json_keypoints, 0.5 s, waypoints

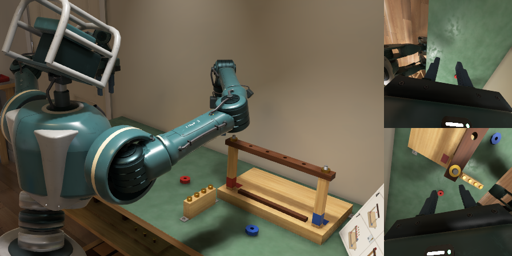R 564 -101 256, 0 -1 -100, -74 -67 0, 52. L 400 330 335, -1 1 -100, 100 -2 -1, 39. Base. Camera -477 -886 764, 70 62 -36, 67 -74 2
{"right": {"points": [563.5, -99.7, 376.0, 590.7, -76.7, 255.8, 537.0, -124.9, 256.1]}, "left": {"points": [400.7, 329.3, 454.8, 429.7, 329.6, 334.6, 370.4, 330.9, 335.0]}, "base": [0.0, 0.0, 0.000]}

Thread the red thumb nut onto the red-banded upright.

{"right": {"points": [543.5, 26.3, 223.2, 550.3, 61.1, 103.0, 535.5, -9.5, 103.4]}, "left": {"points": [400.9, 329.6, 454.5, 430.0, 329.8, 334.4, 370.6, 331.2, 334.7]}, "base": [0.0, 0.2, 0.000]}
